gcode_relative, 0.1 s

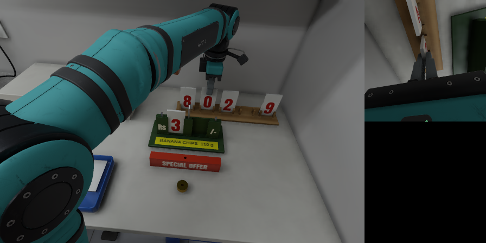R 692 -170 99, 0 0 -100, -99 -17 0, 5. Camera 102 -206 497, 71 15 -69, 25 -97 4

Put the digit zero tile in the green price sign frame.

G91 G1 X-1.3 Y0.1 Z12.8 A-0.3 B-0.6 C0.0 S0.0
